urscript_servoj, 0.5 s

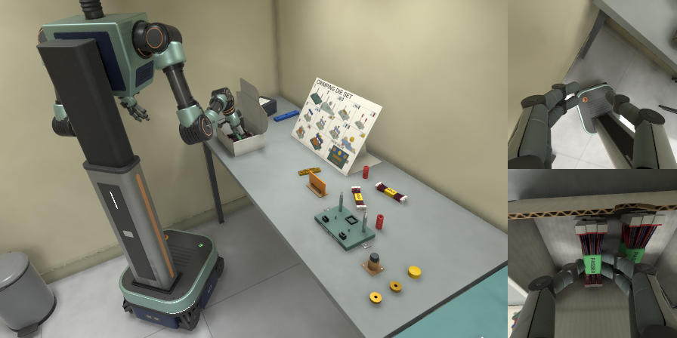R joints -20 18 116 3 -84 -37, 360 -354 46, 21 -21 -95, 71 71 0, 20, tips 0 -18 145, 12 19 146, -12 19 147. L joints -25 -2 134 16 -94 75, 328 162 125, 25 -30 -92, -31 -92 22, 38, tips 0 28 145, 12 -27 147, -12 -27 146. Torso joints 820. Base. Camera -941 -923 815, 77 31 -56, 32 -94 -9
servoj([-0.3489, 0.3199, 2.0184, 0.0593, -1.4631, -0.6438]) # right
rq_move(215) # right
set_thumb([0.000, -0.018, 0.145]) # right
set_index([0.012, 0.019, 0.146]) # right
set_middle([-0.012, 0.019, 0.147]) # right
servoj([-0.4417, -0.0384, 2.3398, 0.2796, -1.6345, 1.3167]) # left
rq_move(179) # left
set_thumb([0.000, 0.028, 0.145]) # left
set_index([0.012, -0.027, 0.147]) # left
set_middle([-0.012, -0.027, 0.146]) # left
set_torso([0.820])
set_base([0.000, 0.000, 0.0000])

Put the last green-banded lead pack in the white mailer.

servoj([-0.3494, 0.3211, 2.0135, 0.0603, -1.4578, -0.6434]) # right
rq_move(219) # right
set_index([0.012, 0.020, 0.146]) # right
set_index([0.012, -0.028, 0.147]) # left
set_base([0.000, 0.000, 0.0001])
